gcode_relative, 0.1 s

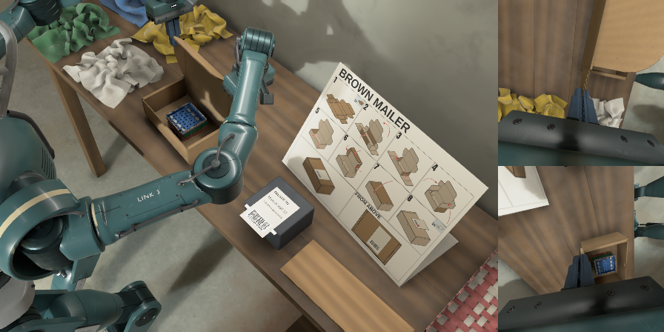R 572 -154 165, -5 17 -98, -99 11 7, 2. L 601 140 164, -9 -17 -98, -99 11 7, 2. Base. Camera 8 -779 1094, 40 43 -81, 73 -68 0

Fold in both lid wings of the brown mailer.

T1 G91 G1 X-4.7 Y1.4 Z0.1 A-0.3 B-0.3 C-4.9 S0.0
T2 G91 G1 X-4.5 Y0.0 Z1.0 A0.3 B-0.3 C4.6 S0.2
